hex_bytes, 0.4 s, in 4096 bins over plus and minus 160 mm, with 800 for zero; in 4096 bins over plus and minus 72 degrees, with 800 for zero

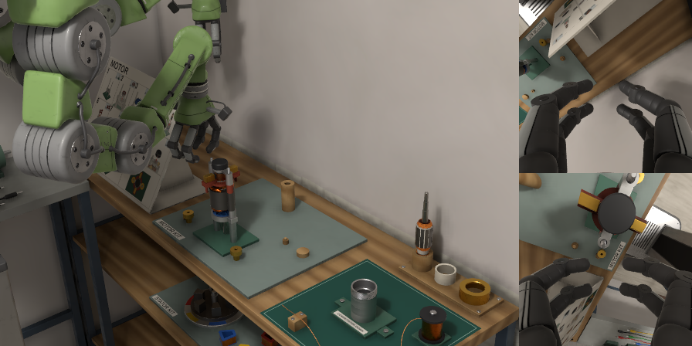R -174 731 1502, -6 100 3, -49 0 -87, 36, tips 19 -25 130, 18 27 130, -18 25 131, -18 -25 131. L -148 592 1782, 1 100 0, -1 0 100, 33, tips 18 25 146, 18 -24 146, -18 -25 147, -18 24 147. Base. Camera 927, -2 46 89, 100 5 0

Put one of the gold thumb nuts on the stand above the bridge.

5D873FB3A85579FB0FBA57FA8008048007EA7FB8008138058007ED8057FE805803800800800BD4800800800800800800800800800800800800800800800
